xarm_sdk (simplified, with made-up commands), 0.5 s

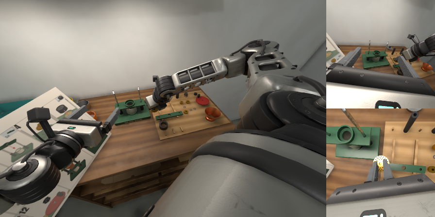R 433 -317 106, 49 -11 -87, -20 -98 1, 15. L 431 -88 241, 63 -76 -17, -77 -64 0, 106. Base. Head -44 44. Camera 99 -57 502, 52 -50 -69, -70 -72 0
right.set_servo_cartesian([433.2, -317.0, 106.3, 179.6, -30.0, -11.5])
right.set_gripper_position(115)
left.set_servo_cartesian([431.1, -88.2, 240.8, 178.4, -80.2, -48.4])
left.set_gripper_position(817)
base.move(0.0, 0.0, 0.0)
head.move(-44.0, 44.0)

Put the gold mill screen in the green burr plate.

right.set_servo_cartesian([531.7, -256.9, 132.9, 180.0, -29.9, -17.1])
right.set_gripper_position(0)
left.set_servo_cartesian([430.9, -88.3, 240.9, 178.4, -80.2, -48.4])
